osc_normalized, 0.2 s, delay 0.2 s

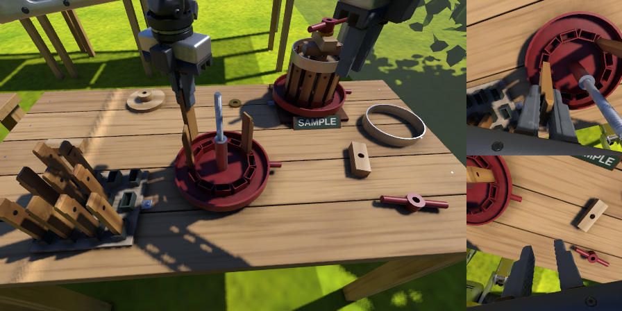R 458 -219 288, 0 1 -100, 51 -86 -1, 25. L 498 68 207, 0 0 -100, -50 -87 0, 11. Base. Head -3 49. Camera 118 -5 468, 65 -4 -76, -6 -100 0

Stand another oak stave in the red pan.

[0.000, 0.000, 0.000, 0.000, 0.000, 0.000, 0.54, 0.000, 0.002, -0.094, 0.000, 0.000, 0.000, 1.00, 0.000, 0.000, 0.000, 0.000, 0.000]
